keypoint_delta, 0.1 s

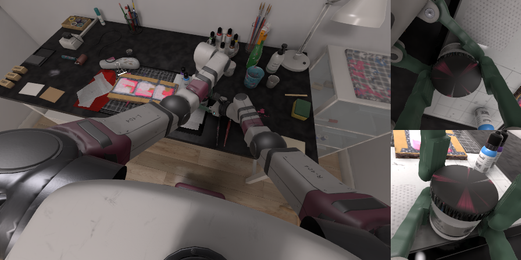R 32 596 452, -75 33 57, 61 1 79, 54. L 34 552 449, 0 100 0, -91 0 -41, 60. Camera 622, 0 90 44, 100 0 0

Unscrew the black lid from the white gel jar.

R499501499508498511492498491 L500500501531501481468500518
